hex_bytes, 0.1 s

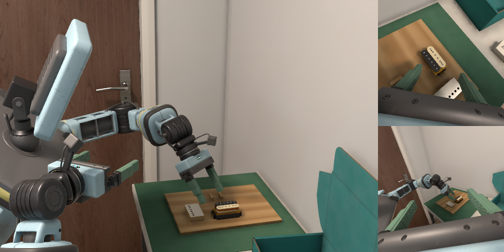R -161 420 920, 43 7 90, 90 -3 -43, 110. L 69 672 1257, 48 81 -35, -58 -1 -81, 80. Camera 1552, 0 35 94, 100 -1 0

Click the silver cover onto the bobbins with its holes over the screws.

8008008008008008000007E181F7E189B7EA74B3ED
